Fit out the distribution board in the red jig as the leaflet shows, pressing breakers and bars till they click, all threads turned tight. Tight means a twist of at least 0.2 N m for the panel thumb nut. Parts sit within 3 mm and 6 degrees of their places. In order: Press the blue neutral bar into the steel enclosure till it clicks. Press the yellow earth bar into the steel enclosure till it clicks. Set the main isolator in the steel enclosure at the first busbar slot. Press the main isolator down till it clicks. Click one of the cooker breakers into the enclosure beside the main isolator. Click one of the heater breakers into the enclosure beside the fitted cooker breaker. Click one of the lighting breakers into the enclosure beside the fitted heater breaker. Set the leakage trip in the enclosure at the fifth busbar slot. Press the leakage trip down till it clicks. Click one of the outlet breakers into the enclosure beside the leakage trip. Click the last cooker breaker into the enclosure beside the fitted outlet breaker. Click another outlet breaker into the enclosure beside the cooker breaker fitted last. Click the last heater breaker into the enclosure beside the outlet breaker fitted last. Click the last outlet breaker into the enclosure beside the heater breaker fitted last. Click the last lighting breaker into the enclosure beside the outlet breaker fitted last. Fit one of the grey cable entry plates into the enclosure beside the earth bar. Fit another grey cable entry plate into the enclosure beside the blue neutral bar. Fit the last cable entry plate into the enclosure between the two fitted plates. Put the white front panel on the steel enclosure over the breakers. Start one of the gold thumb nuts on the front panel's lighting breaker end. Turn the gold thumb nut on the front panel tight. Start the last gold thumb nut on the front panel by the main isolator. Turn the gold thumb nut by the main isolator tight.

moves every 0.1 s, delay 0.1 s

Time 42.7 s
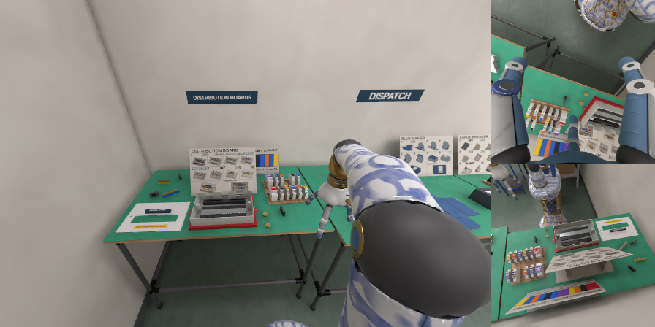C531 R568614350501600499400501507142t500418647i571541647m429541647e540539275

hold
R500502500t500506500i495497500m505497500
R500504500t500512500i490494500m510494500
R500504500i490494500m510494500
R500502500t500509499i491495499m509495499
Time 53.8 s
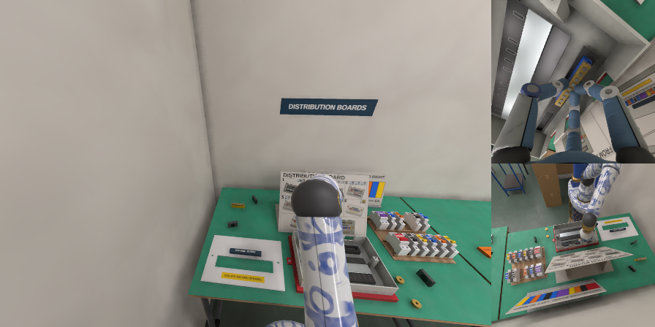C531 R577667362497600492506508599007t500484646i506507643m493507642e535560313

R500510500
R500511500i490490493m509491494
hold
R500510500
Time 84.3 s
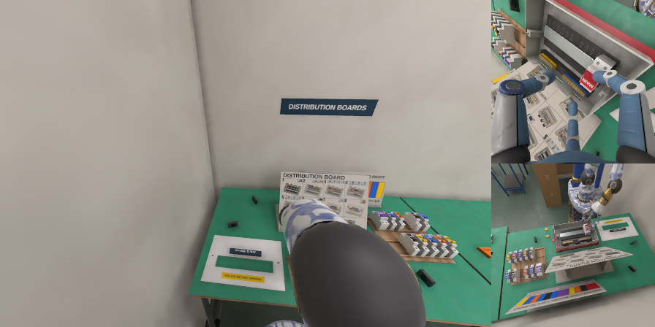C531 R567643341556581516418553519065t500460646i536521646m465520646e521540268

B500496500
B500490500
B500483500
B500477501
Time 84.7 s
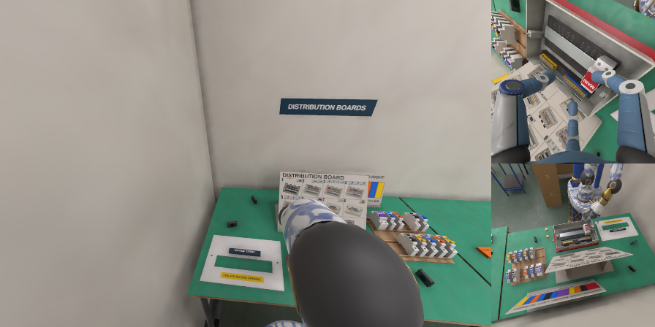C531 R567643341557581516418554519064t500460646i535520646m465520646e522540268

B500471501
B501464501
B501459500
B500454500
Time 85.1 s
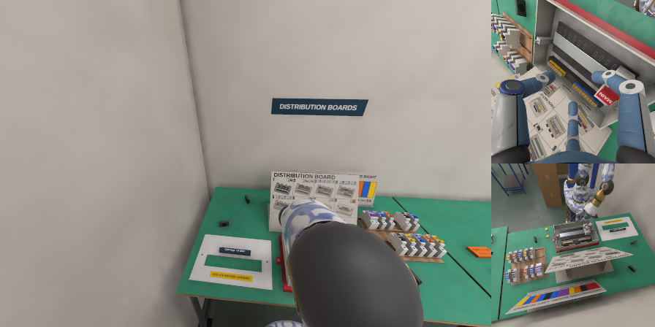C531 R567643341557581516418554519064t500460646i535520646m465520646e522540269

B500450501
B501446501
B501443501
B500441501
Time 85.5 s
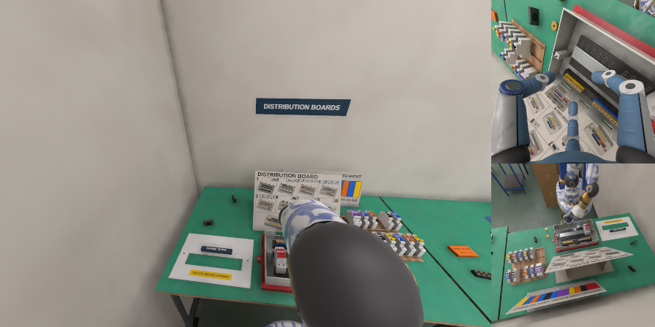C531 R567643341556581516418553519064t500460646i535520646m465520646e521540269

B500440501
B501439501
B501440501
B501441501
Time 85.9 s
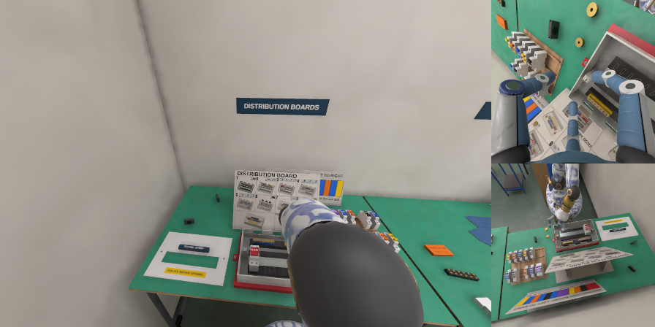C531 R567643341556581516418554519064t500460646i535520646m465520646e521540269

B500442501
B500445501
B501449501
B501452501
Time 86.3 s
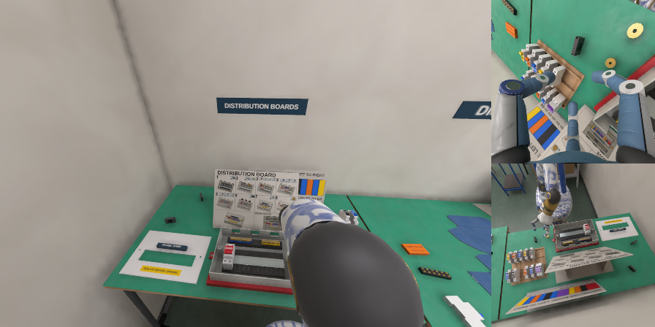C531 R567643341556581516418553519064t500460646i535520646m465520646e521540269

B500456501
B500462501
B500468501
B500474500
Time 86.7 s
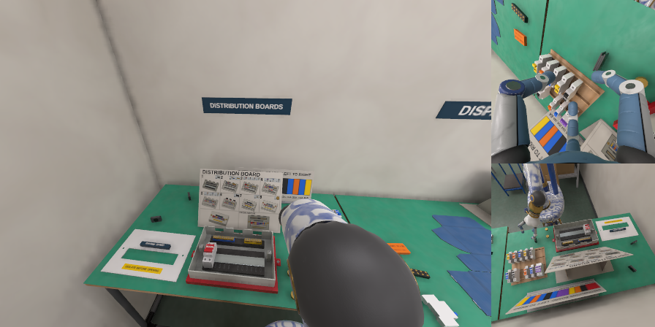C531 R567643341556581516418553519064t500460646i535520646m465520646e521540269

B500481500
B500487500
hold
hold
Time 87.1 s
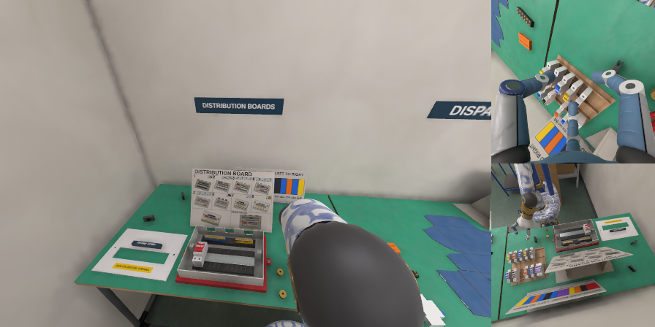C531 R567643341556581516418553519064t500460646i535520646m465520646e521540269

hold
hold
hold
R500501511498500500500
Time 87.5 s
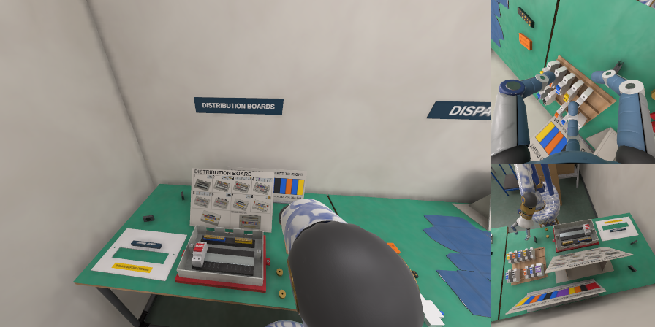C531 R567643341556581516418553519064t500460646i535520646m465520646e521540269

R501503523495500500500
R502506535492500501500
R502507542490499502500
R502508545489499502500
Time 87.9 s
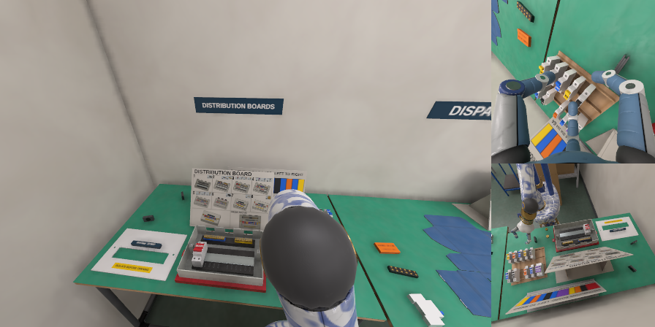C531 R567645349556582510418555516064t500460646i535520646m465520646e515544280

R501509543490499501500
R501510531493499501500
R501508518496499501500
R501504509
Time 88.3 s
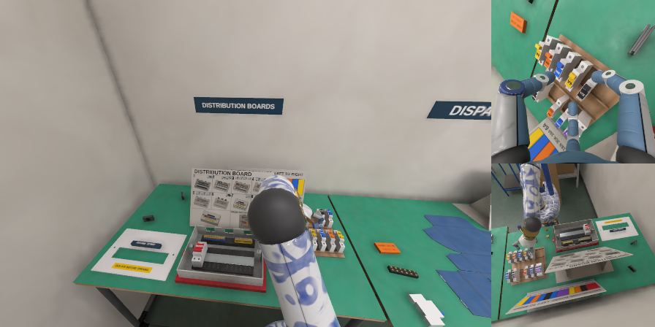C531 R567650366555584497417555507064t500460646i535520646m465520646e512555300

hold
hold
hold
hold
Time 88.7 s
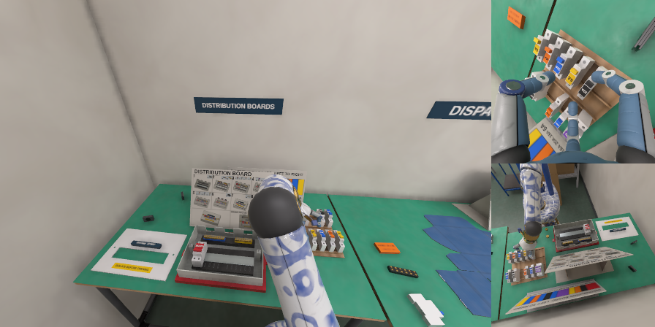C531 R568651368554584497416554505064t500460646i535520646m465520646e513557303

hold
R500499500
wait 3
R500506499
R501512498
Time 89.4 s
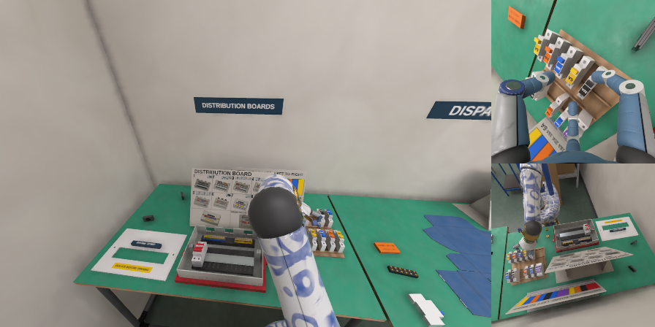C531 R568651368554584497416554505064t500460646i535520646m465520646e513557302

R501515499
R500514499t500502500i498499500m502499500
R499510500t500508500i493496500m507496500
R500505500t500502500i499499500m501499500
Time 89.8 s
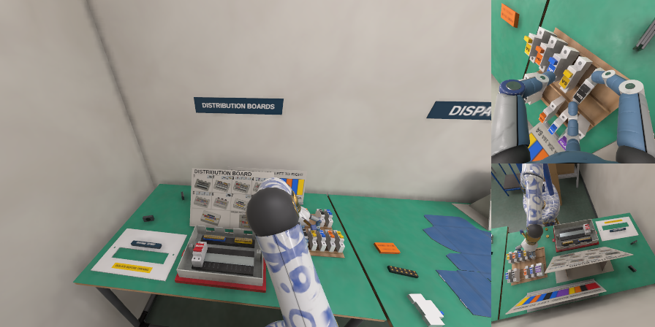C531 R568657368554584497416555505063t500461646i534520646m466520646e512559305

R500502500t500504500i494497499m506497499
Ri499499500m502499500
Rt500504500i496498500m504498500
Rt500504501i497498501m500500501
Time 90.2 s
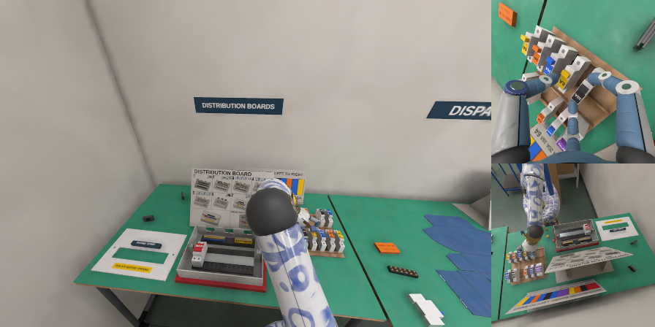C531 R568658368554584497416554505053t500466646i530517646m470517646e512560305

Rt500504500i499500500m499501500
Rt500501499i497498499m504498499
R500500500499500500500t500503498i493496497m509495497
R500498500t500506497i489494496m513493496
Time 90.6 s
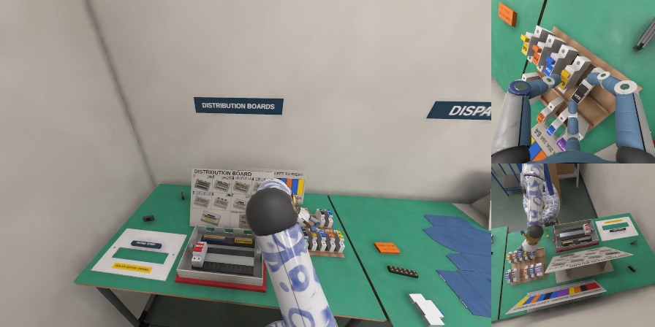C531 R568658368554584497416554505049t500470646i529516646m470517646e512560305

R501488500t500505498
R501476499m510496497e502491490
R500469499t500501500m510497497e503489486
R497468499e504488486
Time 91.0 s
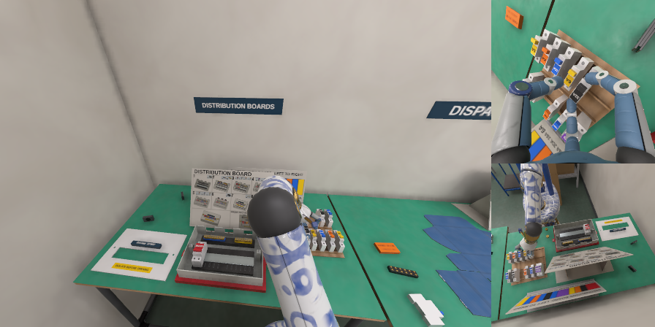C531 R568651368554584496416554505042t500475644i528513646m472513646e512558303

R489468498e502488484
R477472496e497490482
R464482493e491493483
R453492492e487497485
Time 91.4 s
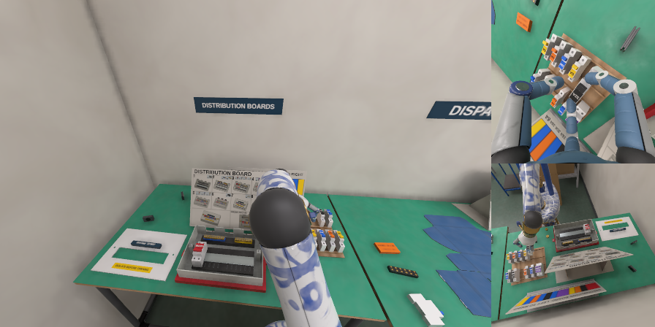C531 R561638366554584497416554505042t500475644i528513646m472512646e513553296

R448498491e485500487
R448499490e484502489
R447499490e483502490
R448500490499501501500e483504492
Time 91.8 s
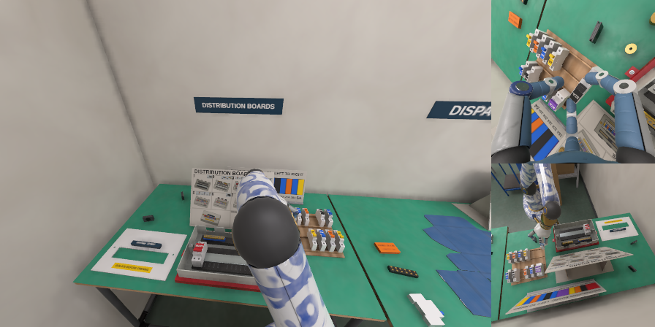C531 R538637362555584497417555505042t500475644i528513646m472512646e507552290

R448501491
R448500491
R448500490500501500500
R447499490
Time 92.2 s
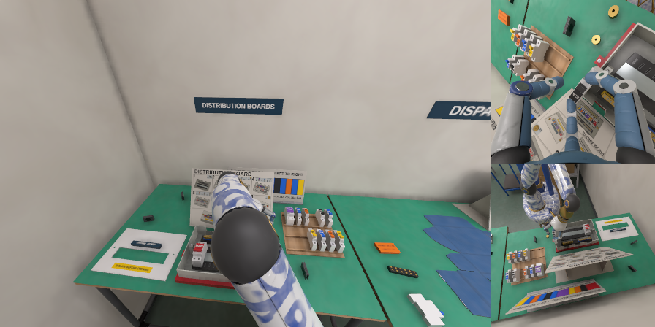C531 R515637358554584496416555506042t500475644i528513646m472512646e499554286

R448499491
R448500491e480514498
R447500490e478516499
R448499490e480517501
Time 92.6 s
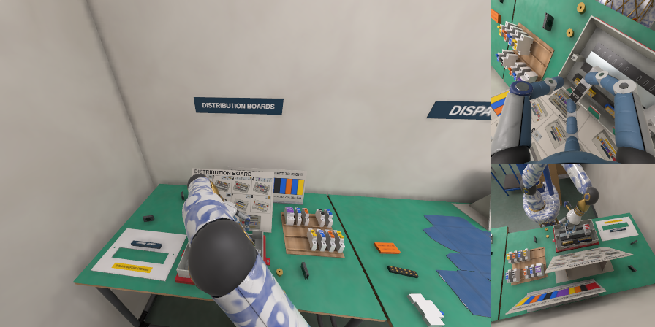C531 R492637353555584496417555506042t500475644i528513646m472512646e491559285

R449499491e481519503
R450502491e480522504
R458514493e480523506
R469527495500501501500e483523506
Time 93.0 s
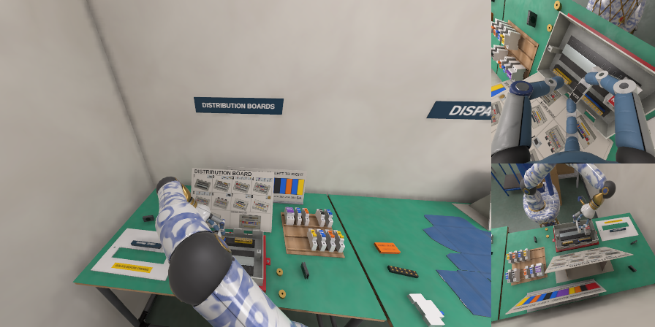C531 R470638349555584496417555506042t500475644i528513646m472512646e482567285

R484530498
R495525499
R500514500
hold
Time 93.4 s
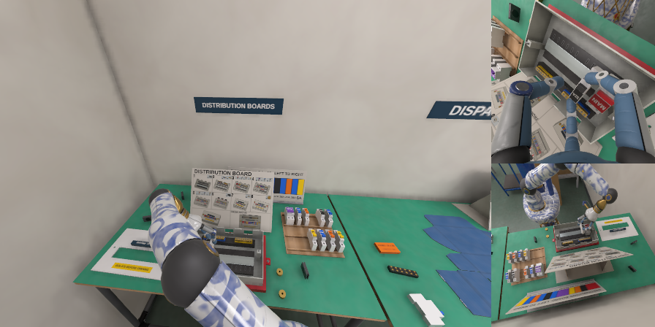C531 R463650348554584495417555507042t500475644i528513646m472512646e477575287

hold
hold
R498503500
R495507500500500501500
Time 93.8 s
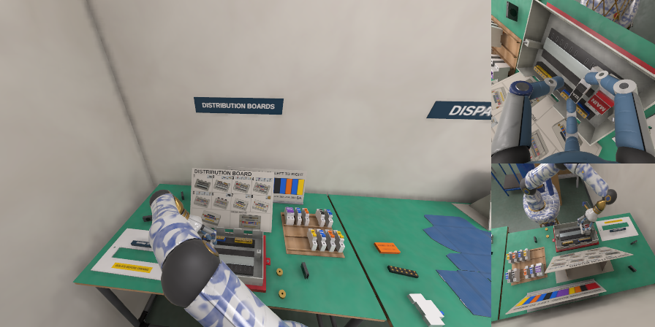C531 R463650348554584495416554507042t500475644i528513646m472512646e477575287

R494508501500500502500
R495508501500499502500
R497509500
R499509500
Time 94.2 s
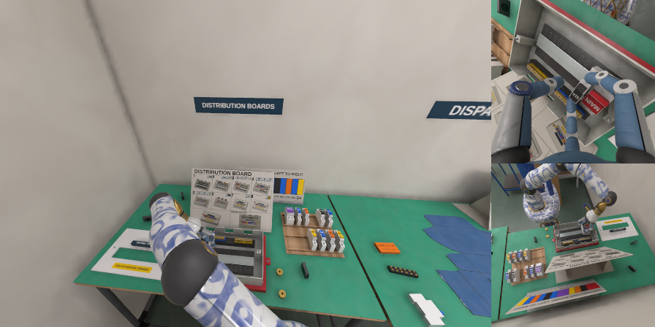C531 R461654348552585496415553507042t500475644i528513646m472512646e476577288

R500505500
hold
hold
R501504499501500506500
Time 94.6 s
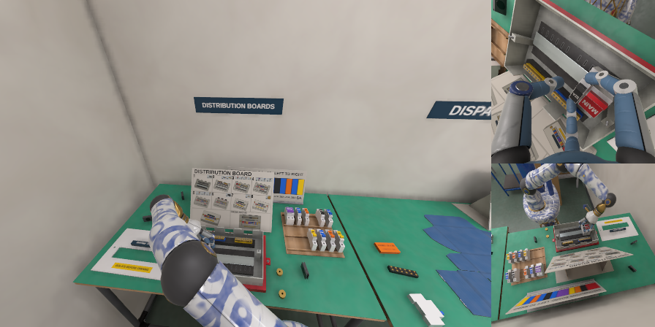C531 R461656348552585496415552506042t500475644i528513646m472512646e475578289

R501509499504500512500
R502509497509500514500
R503510497514499513500
R503510497516498512500i491501499
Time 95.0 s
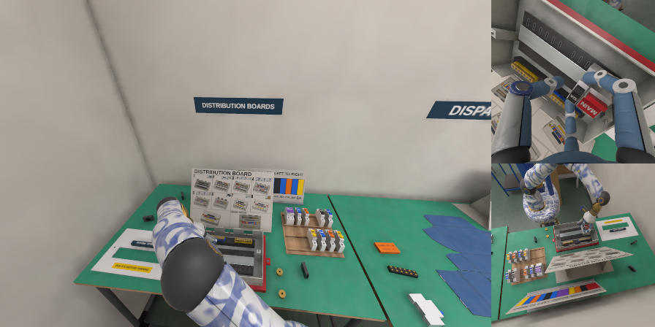C531 R461659348538593504408537510040t500475644i527509644m471509645e479570285

R504511497515498511500e509479472
R504511499510499506500i493504502
hold
hold
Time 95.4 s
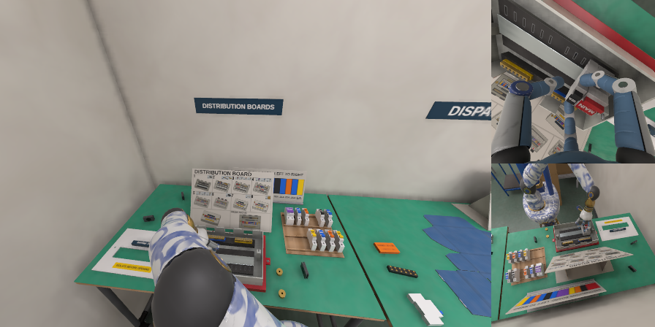C531 R461660347524595521403522513040t500475644i524506640m467510646e484561275

R504509503501500499500
hold
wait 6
R503506503i496504504m514499497
R503504503t500495501i501507504m509502498
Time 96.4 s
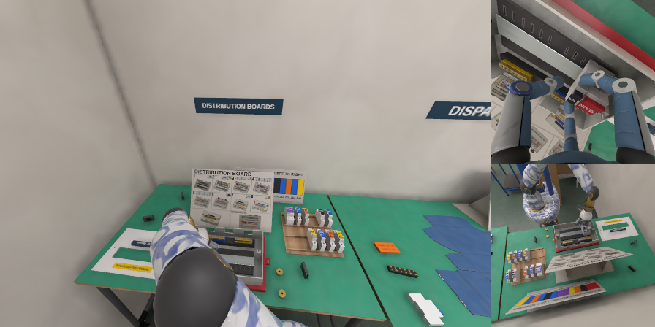C531 R461660347523595520403521513040t500475644i524506640m467510646e484560275

R503501503t500488503i507510506m502506500
R503499502t500486502i510512505m498508500
R502499502i510513505m496507500
R501499501t500494500i512512504m496506500
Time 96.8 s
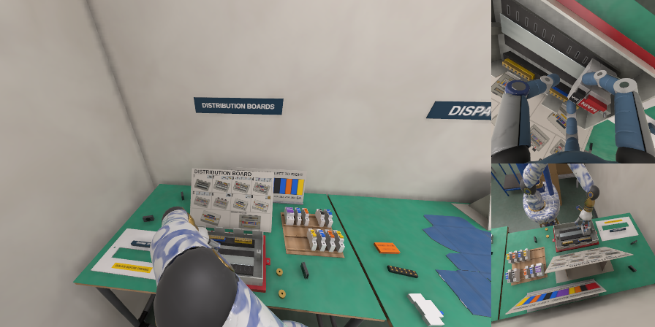C531 R461659347524595521403522513050t500466646i527510643m468516646e485560274

R500488501i512513504m498503500
R502477501i512513504m500501500
R514473505i503505501
R528476511i497499500
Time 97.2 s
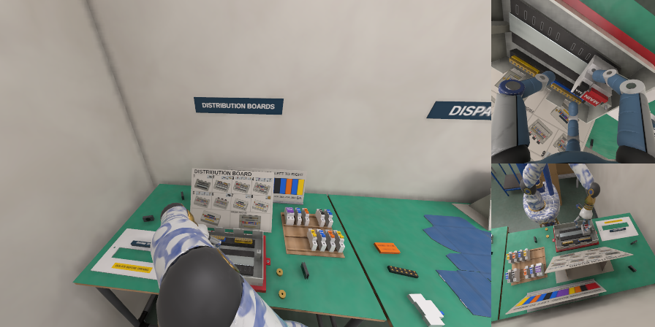C531 R462654347525595521403522514068t500460646i538523647m465521646e487557273

R541487516i495496499
R548497518
R550501519e515493507
R549501519
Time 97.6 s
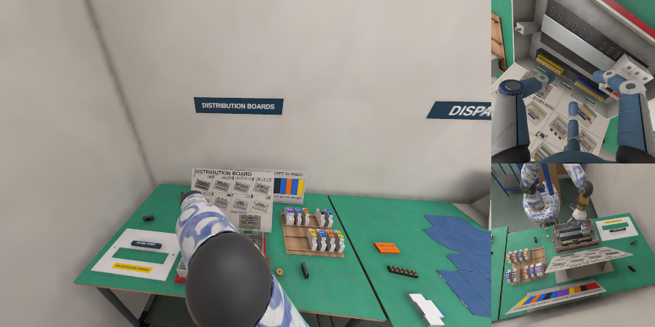C531 R478647354525595521403522514065t500460646i536521647m465520646e496552275

R550500520
R551500520
R551501520
R549501519
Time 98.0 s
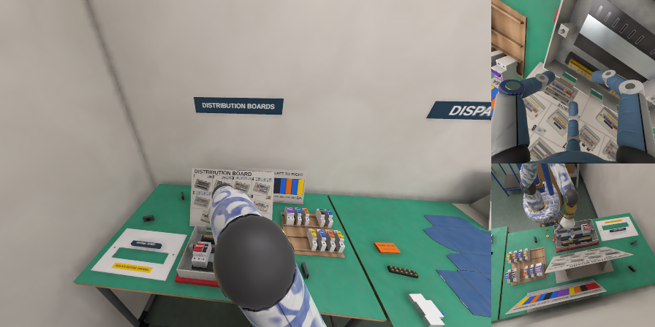C531 R500647362525595521403522513065t500460646i535521647m465520646e503549279

R549501519
R550500519501500499500
R550500519e512502515
R549500519e512503517
